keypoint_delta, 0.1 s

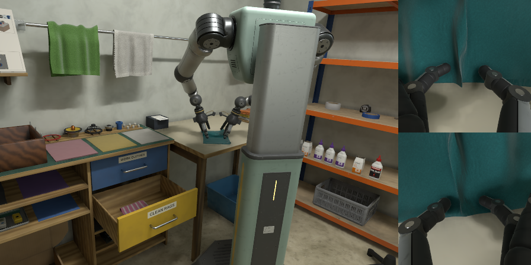R 198 507 1649, -34 94 0, 2 1 100, 42, tips 0 -30 145, 23 98 133, 0 29 147, -23 103 129. L 78 506 1634, 35 93 -3, 0 -3 -100, 42, tips 0 30 145, 23 -102 129, 0 -29 147, -23 -99 132. Base. Camera 1286, 2 29 96, 100 -6 0

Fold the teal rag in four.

R499503500499500495499501504t500500500i500505495m500499500r500500500 L501503498500500508500498499t500500500i500499500m500501500r500496496 B500500500
